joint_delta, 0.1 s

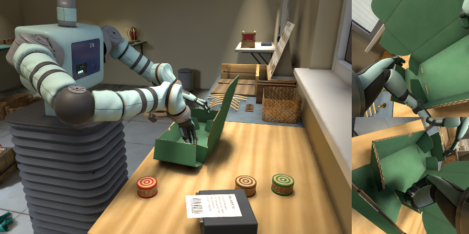R joints 65 49 -66 99 82 -67 -6, 522 -114 855, 29 -28 -91, 16 96 -24, 0, tips 14 33 104, 19 44 105, 5 44 104. L joints 47 31 -48 118 59 -132 122, 472 94 889, 7 2 -100, -97 -21 -7, 81, tips 13 31 89, 18 -110 90, 3 -111 91. Torso joints 247. Base. Camera 702 -930 1279, -25 90 -35, 96 26 -2

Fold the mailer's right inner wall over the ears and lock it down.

R470504494554376510554500t503526486i497483491m500492495 L500500500499500501500500t500500500i500501501m500500500 B500500500
